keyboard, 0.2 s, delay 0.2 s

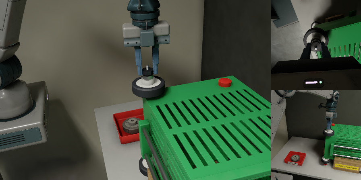R 11 280 638, -1 100 0, 100 1 5, 29. Base. Camera 691, -3 47 88, 100 7 0

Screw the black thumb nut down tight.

> z15
